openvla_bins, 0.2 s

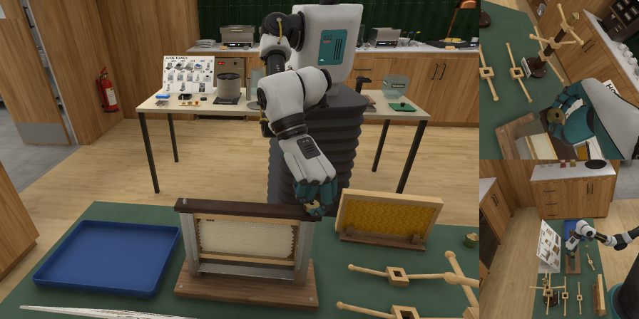R 141 86 538, 1 87 50, 51 43 -75, 21, tips 14 29 124, 23 67 125, 5 65 125, -10 41 58, -21 40 53. Base. Camera 599, -2 -86 -50

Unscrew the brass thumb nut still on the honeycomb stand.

128 128 128 127 54 85 17 128 128 128 128 128 128 128 128 128 128 128 128 128 129 127 128 128 128
